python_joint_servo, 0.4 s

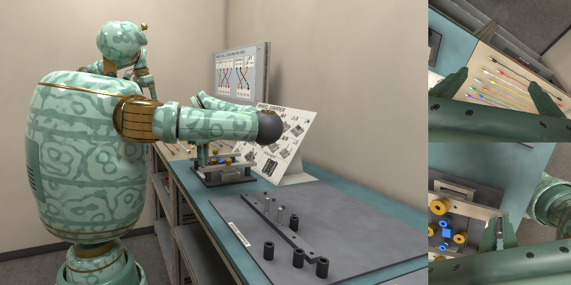R joints 95 39 -80 133 -131 121 132, 361 -131 88, 0 0 -100, -99 -17 0, 11. L joints 155 70 -107 128 158 -123 101, 378 299 273, 21 0 -98, -1 100 0, 110. Torso joints 253. Base. Camera -214 -864 388, 63 74 -24, 76 -65 0
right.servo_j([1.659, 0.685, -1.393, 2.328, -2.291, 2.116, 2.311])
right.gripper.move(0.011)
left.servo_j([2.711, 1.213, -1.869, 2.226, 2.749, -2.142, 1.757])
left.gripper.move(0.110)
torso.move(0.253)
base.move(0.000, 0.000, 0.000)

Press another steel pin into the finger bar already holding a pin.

right.servo_j([1.635, 0.688, -1.413, 2.327, -2.317, 2.095, 2.316])
right.gripper.move(0.000)
left.servo_j([2.709, 1.211, -1.869, 2.223, 2.748, -2.142, 1.756])
